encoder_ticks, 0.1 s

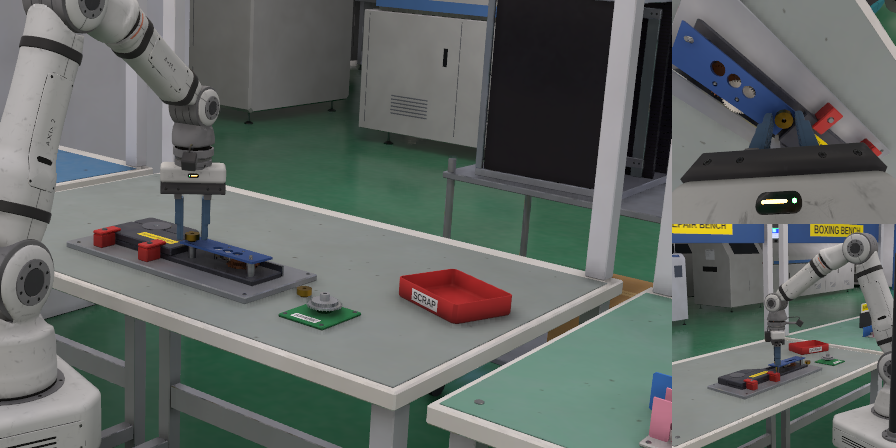R joints -26 15 112 0 53 -35, 470 202 68, 0 0 -100, -88 47 0, 31. Torso joints 385. Camera -448 -1467 592, 57 78 -25, 81 -58 5
1749,2216,3324,2046,2654,1644,31,385

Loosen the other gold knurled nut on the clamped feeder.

1750,2216,3325,2048,2654,1983,31,385
